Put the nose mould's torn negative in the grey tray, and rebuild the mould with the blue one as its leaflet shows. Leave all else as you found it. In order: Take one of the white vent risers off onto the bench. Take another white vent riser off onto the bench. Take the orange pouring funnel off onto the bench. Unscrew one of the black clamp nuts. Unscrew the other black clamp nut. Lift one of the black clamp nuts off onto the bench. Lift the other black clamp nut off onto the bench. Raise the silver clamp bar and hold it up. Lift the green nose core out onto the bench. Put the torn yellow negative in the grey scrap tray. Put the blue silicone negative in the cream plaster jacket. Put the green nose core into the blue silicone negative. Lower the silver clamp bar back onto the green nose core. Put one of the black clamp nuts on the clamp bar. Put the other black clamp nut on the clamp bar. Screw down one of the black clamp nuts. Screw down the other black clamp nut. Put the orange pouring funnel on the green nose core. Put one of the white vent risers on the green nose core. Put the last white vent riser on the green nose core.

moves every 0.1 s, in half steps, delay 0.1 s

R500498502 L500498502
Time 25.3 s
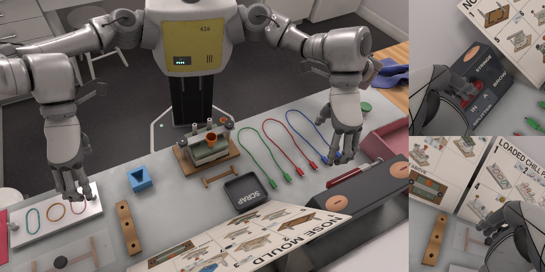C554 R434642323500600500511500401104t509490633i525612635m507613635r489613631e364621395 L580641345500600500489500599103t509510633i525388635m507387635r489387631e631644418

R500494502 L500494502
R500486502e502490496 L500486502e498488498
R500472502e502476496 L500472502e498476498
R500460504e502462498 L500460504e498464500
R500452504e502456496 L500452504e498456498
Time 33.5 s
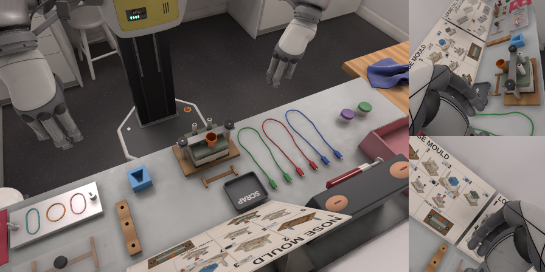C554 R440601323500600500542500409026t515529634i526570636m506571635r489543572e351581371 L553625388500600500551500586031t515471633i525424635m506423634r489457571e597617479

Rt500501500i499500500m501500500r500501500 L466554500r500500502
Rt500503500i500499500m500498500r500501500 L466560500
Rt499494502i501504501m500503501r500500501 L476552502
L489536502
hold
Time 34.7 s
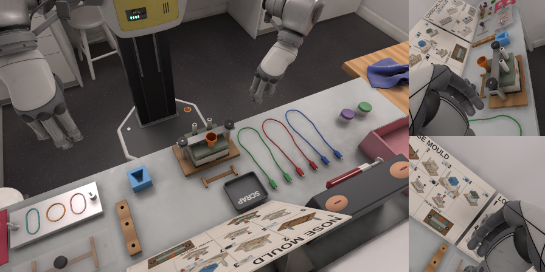C554 R440601323500600500542501409022t515531634i526570635m507570635r489543571e351581371 L545640387500600500558500581039t514477634i525422635m506422635r489456571e595626479

hold
R499498504 L499498504
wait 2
R505500504501500498500
R515502512503500492500
R530506522507500488500e508502495
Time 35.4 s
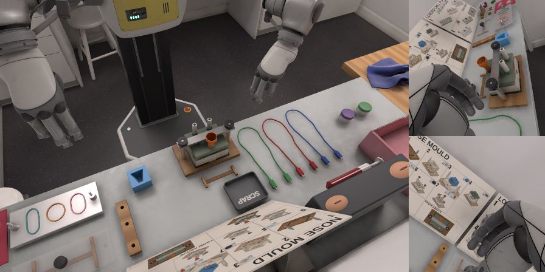C554 R440601324500600501542500409022t515531634i526570635m507570635r489543571e351581371 L545640388500600500558500581039t514477634i525422635m506422635r489456571e595626479

R547508534513498481500e511500493
R564510547520498473500e514508490
R578512561528500465500e517512489
R588510573536502460500e519514488
R595506588546506457500e522516487
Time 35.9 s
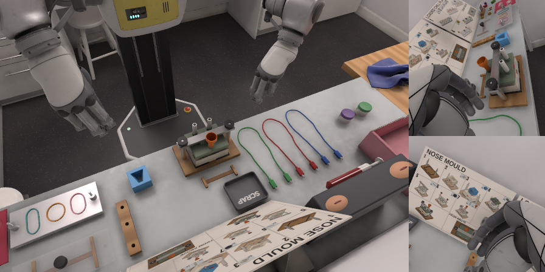C554 R455604334520597515543505410022t515531634i526570635m507570635r489543571e354582369 L546640388500600500558500581039t514477634i525422635m506422635r489456571e595626479

R599498600555508454500e522516487
R602486610568512453500e524518486
R600474616584516452500e529518485 L499498502
R594464615597522457500e527524484
R585454606608526461500e531524486
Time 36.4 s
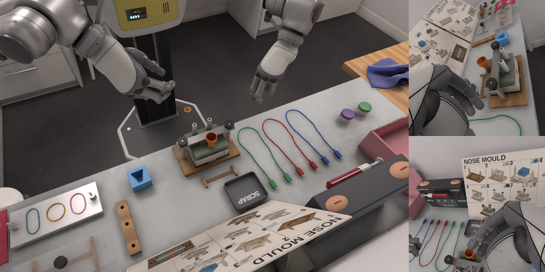C554 R483601362557561556542537417022t515531634i526570635m507570635r489543571e360585366 L546640388500600500558500581039t514477634i525422635m506422635r489456571e595626479

R578448590622530470500e533530485
R573448567634534479500e535528485 Le498502495
R568460540643538488500e536530483
R565478515652542498500e539530487 Le499498497
R560504494659544509500e539532487 Le499500496
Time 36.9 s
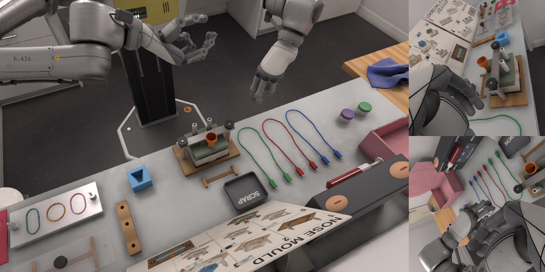C554 R505585382581474552540590482022t515531634i526570635m507570635r489543571e369589362 L546640388500600500558500581039t514477634i525421635m506422635r489456571e595626479

R555530473660548518500
R547544460656550523500
R536546454647552522500
R526540452640556519500
R515534454631558516500e534486493 Le499502497
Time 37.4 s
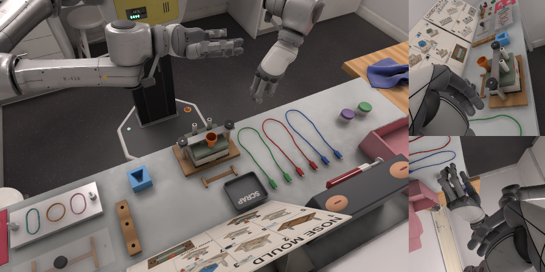C554 R519591372591471469542555572022t515531634i526570635m507570635r489543571e379594359 L546640388500600500558500581039t514477634i525421635m506422635r489456571e595626479

R507530462624560511500e534478493 Le499502497
R498532470616564509500e534476495 Le499502497
R492538480610564508500e532476495
R484540490602564507500e529476496
R477542498593566507500e530474498 Le496506494
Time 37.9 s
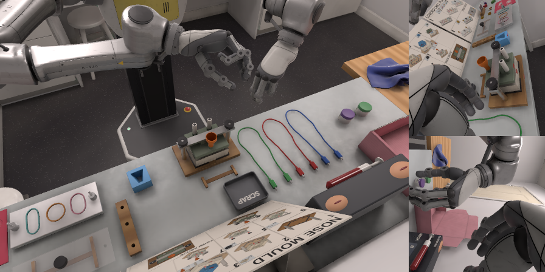C554 R521605359556552435583472549022t515531634i526570635m507570635r489543571e387589358 L546640388500600500558500581039t514477634i525421635m506422635r489456571e595626479

R473544505585570508500e530472498
R469542510574568508500e530472500
R465538515564568506500e528476500
R462532516555566507500e530478500
R460530517546562508500e527478501
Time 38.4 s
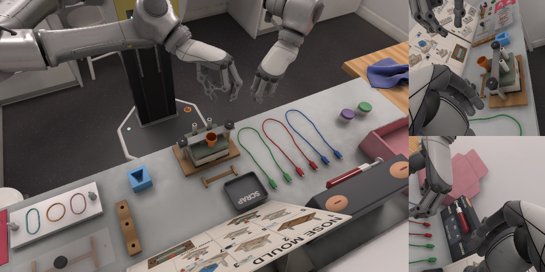C554 R512618362521592468590469468022t515531634i526570635m507570635r489543571e394582358 L546640388500600500558500581039t514477634i525421635m506422635r489456571e594627479

R460526515537558509500e523476502
R461522513529554508500e523482502
R464516512521548508500e520480503
R466512511516542508500
R469508510512534509500
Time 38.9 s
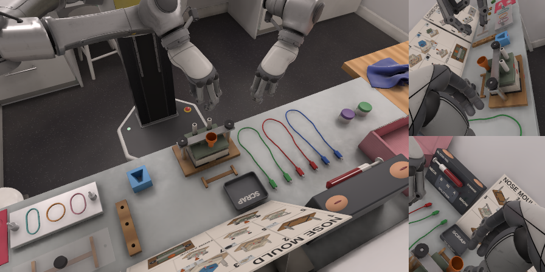C554 R502626366506600493562491422022t515531634i526570635m507570635r489543571e399577358 L546640388500600500558500581039t514477634i525421635m506422635r489456571e594627479

R474504507508528507500
R481504506505520504500
R488502504503514503500
R492500504
hold
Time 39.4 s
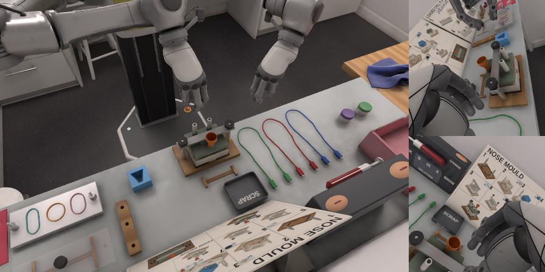C554 R496628368501600500542500409022t515531634i526570635m507570635r489543571e401576358 L546640388500600500558500581039t514477634i525421635m506422635r489456571e594627479

hold
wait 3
R496498500
hold
hold
hold
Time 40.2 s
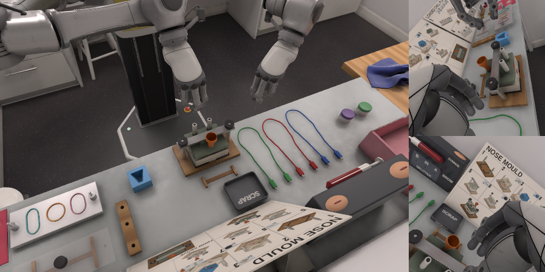C554 R496628368500600500541500409022t515531634i526570635m507570635r489543571e401575358 L546640388500600500558500581039t514477634i525421635m506422635r489456571e594627479

R497516501
R497538501
R498566499e506538496
R498582499e505554493
R498582499e506558496
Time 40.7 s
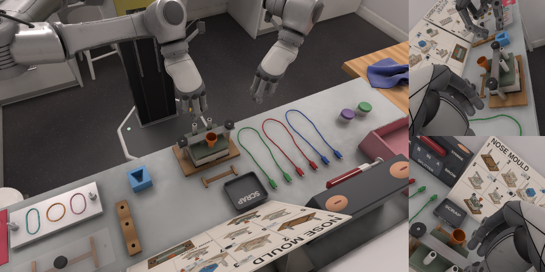C554 R496638368500600500541500409022t515531634i526570635m507570635r489543571e402580358 L546640388500600500558500581039t514477634i525421635m506422635r489456571e594627479

R497570501t500502500i500498500m500499500
R497556501t501505500i500495500m500495500
R497538501
R497522501t501504500i500495500m500495500
Rt501504500i500495500m500495500
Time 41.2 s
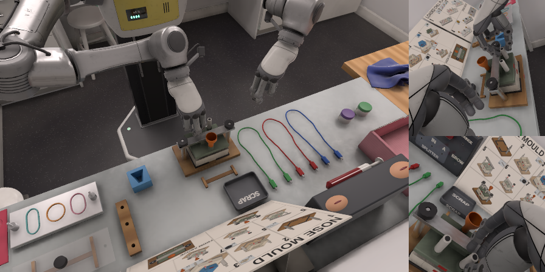C554 R496654368500600500541500409014t516536634i526565635m507566635r489543571e403592357 L546640388500600500558500581039t514477634i525421635m506422635r489456571e594627479

Ri500495500m500495500
Rt501504500i500495500m500495500
Rt500499500m500495500
Ri499500500m500495500
Rt501504499i499497499m500499499
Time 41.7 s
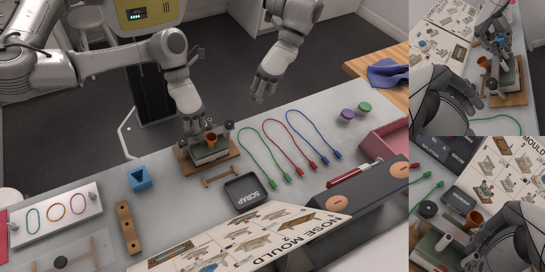C554 R496654367500600500541500409006t516537635i527561636m507559636r489543571e403593357 L546640388500600500558500581039t514477634i525421635m506422635r489456571e594627479

Rt502514496i498493497m500497497r500500498
Rt502517495i498491497m500495497r500500497
Rt501515495i498491497m500494497r500500497
Rt501514496r500500497
R499498502t501514496r500500497
Rt501514496r500500497
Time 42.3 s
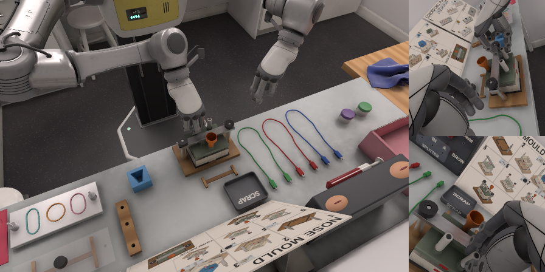C554 R496654368500600500541500409003t517539634i526560636m507557634r489543568e403593357 L546640388500600500558500581039t514477634i525421635m506422635r489456571e594627479

Rt501514495m499496498r500501497
Rt501514495r500501497
Rt501514495r500501497
R497496501t501513495i498490496r500501497
R497494501t501513495
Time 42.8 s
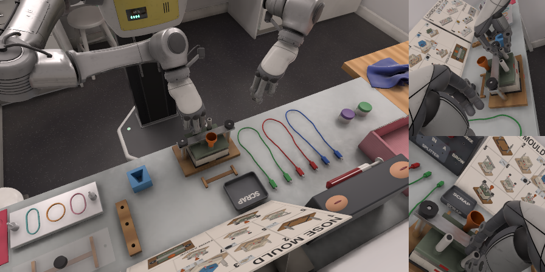C554 R496654368500600500541500409003t517540634i526561636m506557634r489544563e403593357 L546640388500600500558500581039t514477634i525421635m506422635r489456571e594627479

R497492501t500513495r500501499
R497490501t500513496r500502499
R497486501t500514496
R497482501t500514495
R497480501t500514495i497489496
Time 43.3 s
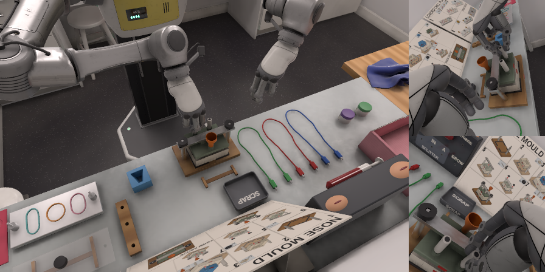C554 R496652368500600500541500409002t517540634i527560636m506556634r489547560e403592357 L546640388500600500558500581039t514477634i525421635m506422635r489456571e594627479

Rt500514495
R497494501t500515495
Rt500515495i496488495
Rt500515494i496487495
R497496501t500514494i497488495m500498499
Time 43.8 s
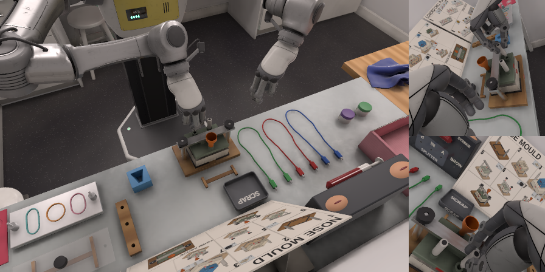C554 R496650368500600500541500409001t517541634i527561636m506556634r489547560e403590357 L546640388500600500558500581039t514477634i525421635m506422635r489456571e594627479

R494480498t500513495i498489496m500499500
R488460491t500512496e487470501
R466452471t499512496i497489496m501500500e456460503
R445458448t499511497
R429478431t499511497
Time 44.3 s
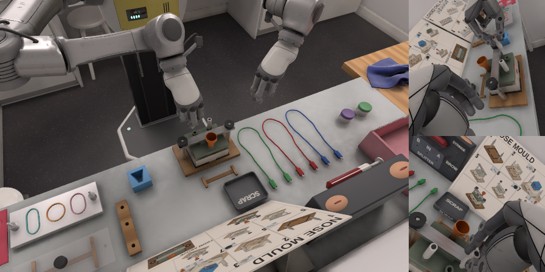C554 R493643365500600500541500409002t517541634i527561636m506556634r489547560e398585357 L546640388500600500558500581039t514477634i525421635m506422635r489456571e594627479

R422498422t499511496
R421508420t499511496e406500517
R422508422498502499500t499511496e416498520
R422510422t499511497m500500501e417500523
R420510422t499510497
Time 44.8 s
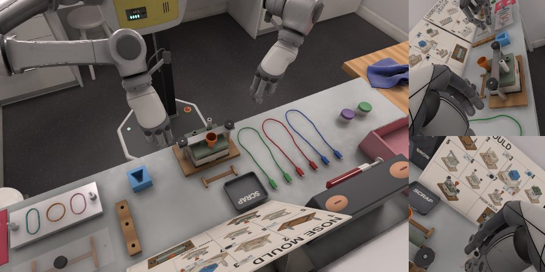C554 R474642344500600500541500409002t517541634i527561636m507556634r489547560e373583361 L546640388500600500558500581039t514477634i525421635m506422635r489456571e594627479

R420510422t499510497
R424512423t499510497
R427528426t499511497
R434548435t499511497e464516517
R453570455t499511496
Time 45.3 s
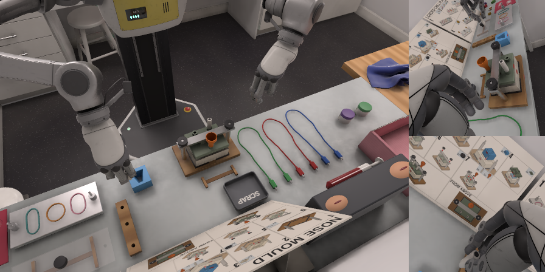C554 R453647323500600500541500409002t517540634i527561636m507556635r489547560e356584368 L546640388500600500558500581039t514477634i525421635m506422635r489456571e594627479

R472580473t499511496
R487572489t499510496
R496552499t499510497
R500526504t499510497
Rt499511497
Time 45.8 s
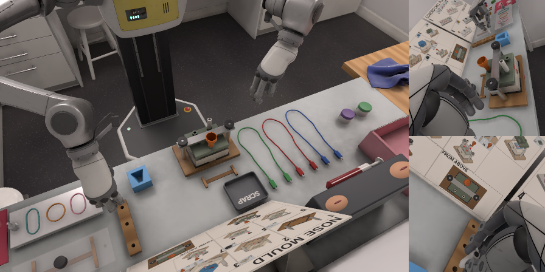C554 R446664316500600500541500409002t517540634i527561636m507556635r489547560e353592369 L546640387500600500558500581039t514477634i525421635m506422635r489456571e594627479

Rt499511496
R499498502t499511496
Rt499511496
Rt499511497
R501498503t499510497
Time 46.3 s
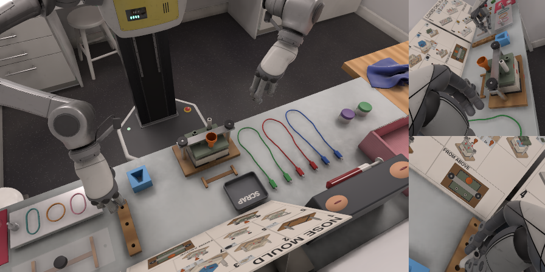C554 R446666316500600500541500409002t517540634i527561636m507556635r489547560e353593369 L546640388500600500558500581039t514477634i525421635m506422635r489456571e594627479

Rt499511497
Rt499511496
Rt499511496
Rt499511496
Rt499511497
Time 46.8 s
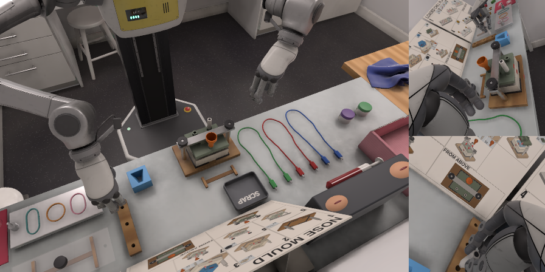C554 R446666316500600500541500409002t517540634i527561636m507556635r489547560e353593369 L546640388500600500558500581039t514477634i525421635m506422635r489456571e594627479

R499502502t499511497
R497508501t499511497
R497514501t499511496
R497512501t499511496
R499512502t499511496
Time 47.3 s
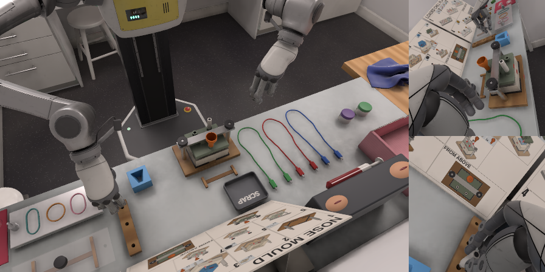C554 R446668316500600500541500409002t517540634i527561636m507556635r489547560e353594369 L546640388500600500558500581039t514477634i525421635m506422635r489456571e594627479

R499518502t499511496
R499516504t499511496
R499508502t499511496
Rt499511497
Rt499510497i496488496
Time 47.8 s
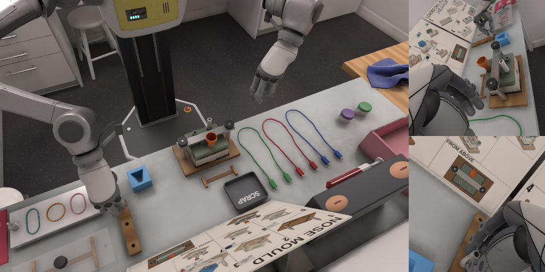C554 R446671316500600500541500409002t517540634i527561636m507556635r489547560e354597369 L546640388500600500558500581039t514477634i525421635m506422635r489456571e594627479

Rt499511496i496488495
R499498502500498500500t500505498i498494498
Rt500501500i501500500
R499496502t500499500m500501500
Ri500501500m500502500
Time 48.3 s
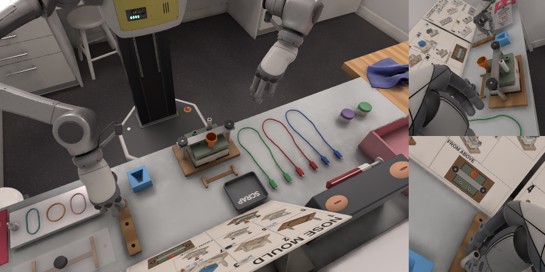C554 R446671316500600500541500409003t517539634i527561636m507556635r489547560e354597369 L546640388500600500558500581039t514477634i525421635m506422635r489456571e594627479

Rm500502500
Rt500499499i500501499m500503500
Rt499495500i500505499m500507501
Rt499492500i500508499m500514501r500498505
R499488502i498508499m500516501
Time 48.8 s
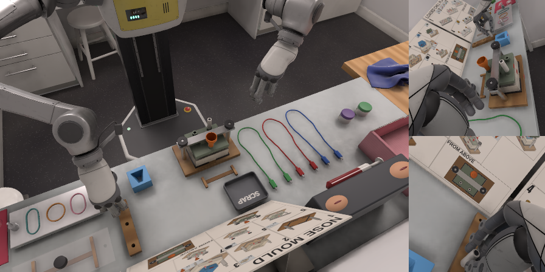C554 R446671316500600500541500409008t516538634i528565636m507559634r489547560e354597369 L546640388500600500558500581039t514477634i525421635m506422635r489456571e594627479

R499468502t499497500i498504500m500507500r500499506e503476497
R504442506i499500500r500499506
R510418512i500498500m500497500r500499505
R525412526r500498504
R544422544r500499502
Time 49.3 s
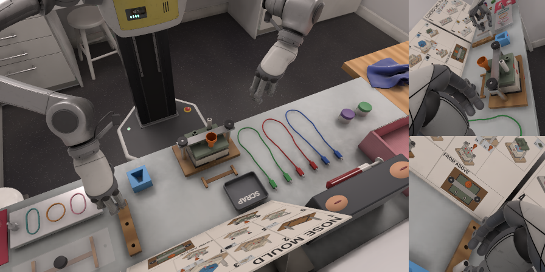C554 R447661317500600499541499409023t515531634i526571635m507571635r489544569e353590369 L545640388500600500558500581039t514477634i525421635m506422635r489456571e594627479

R562442559
R573466569e552490474
R578480573e568494472
R579486576
R579486576
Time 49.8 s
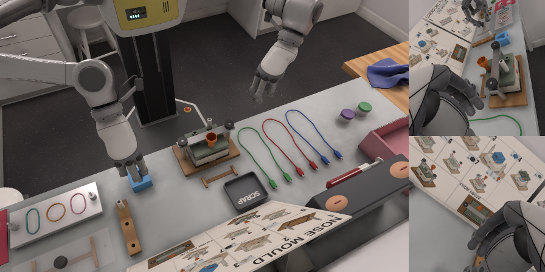C554 R461648330500600499541499409022t515531634i526570635m507570635r489543571e363585364 L546640388500600500558500581039t514477634i525421635m506422635r489456571e594627479

R579484576
R579486576e587498477
R578486573
R577488575
R577488575
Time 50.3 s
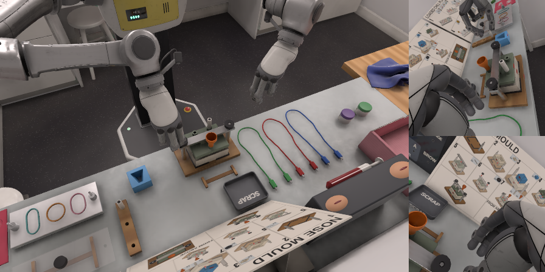C554 R484644351500600499541499409022t515531634i526570635m507570635r489543571e385585358 L546640388500600500558500581039t514477634i525421635m506422635r489456571e594627479

R577490575e603496497
R577496575
R565516562
R542540541
R520554522t500503500i500497500m500497500
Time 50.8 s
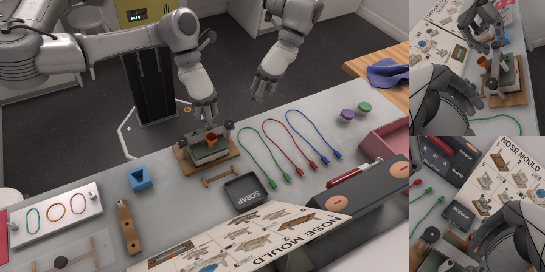C554 R505644370500600499541500409022t515531634i526570635m507570635r489543571e412586358 L546640388500600500558500581039t514477634i525421635m506422635r489456571e595627479

R503548510t501504500i500496500m500495500
R497534503i500496500m500495500
R497514501t501504500i500495500m500495500
Ri500495500m500495500
Rt501503500i500495500m500495500
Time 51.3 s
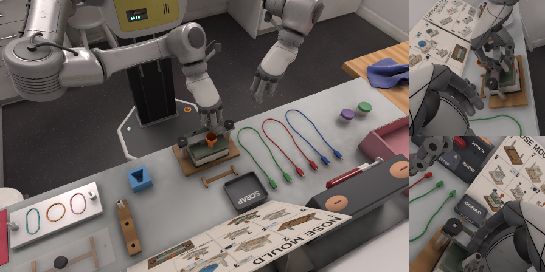C554 R507654373500600500541500409013t516536634i526565635m507564635r489543571e416594358 L546640388500600500558500581039t514477634i525421635m506422635r489456571e595627479

Rt501503500i500495500m500499500
Rt501504500i500495500
Rt500499500i500495500
Rt500503499i499499499m500496498
Rt501510497i498496498m500493497r500500498
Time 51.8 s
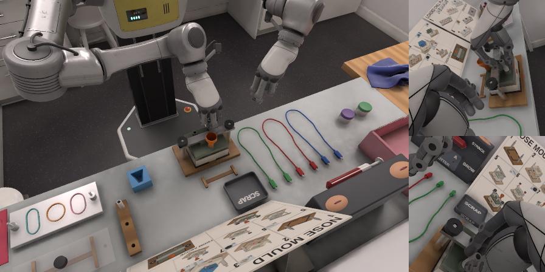C554 R508654373500600500541500409006t516538635i526558636m507563636r489543571e416594358 L546640388500600500558500581039t514477634i525421635m506422635r489456571e595627479

Rt501515495i498495497m499491496r500500497
Rt501514495r500500497
Rt501514495r500500497
Rt501513496r500500497
Rt501513496r500500497
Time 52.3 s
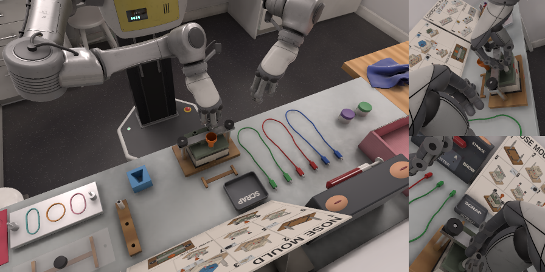C554 R508654373500600500541500409003t517540634i525558635m506561635r489543568e416594358 L546640388500600500558500581039t514477634i525421635m506422635r489456571e595627479

Rt500513496r500501497
Rt500513496r500501497
Rt500513496r500501497
R496498500t500513495r500501497
Rt500513495
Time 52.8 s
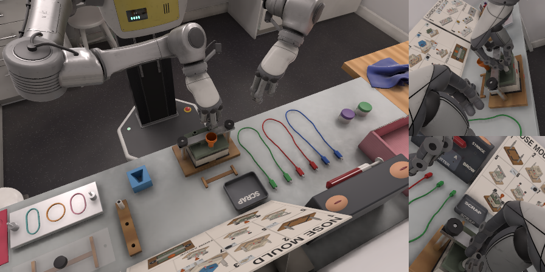C554 R508654373500600500541500409003t517540634i525558635m506561635r489544563e416594358 L546640388500600500558500581039t514477634i525421635m506422635r489456571e595627479

R496498500t500513495r500501499
Rt500512496r500502499
Rt500512496
Rt499512496
R497498501t499512496
R497496501t499512496
